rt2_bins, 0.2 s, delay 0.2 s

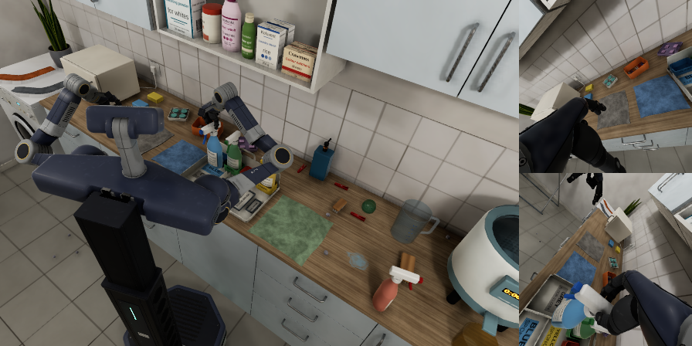R 511 -52 363, 14 -10 -98, 50 87 -2, 19, tips 15 28 125, 24 62 125, 6 62 125, -10 43 56, -22 42 51. L 444 382 342, 0 0 -100, -100 0 0, 96, tips 15 12 123, 24 -105 124, 6 -106 125, -10 -40 66, -21 -38 60. Base. Camera -545 -487 1197, 70 14 -70, 26 -96 7

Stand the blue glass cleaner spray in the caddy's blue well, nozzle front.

0 160 144 115 128 129 137 245 128 128 128 128 128 128 128 128 128 128 128 128 128 128 128 128 128 128 128 128 128 0 128 128 128 128 128 128 128 128 128 128 128 128 128 128 128 128 128 128
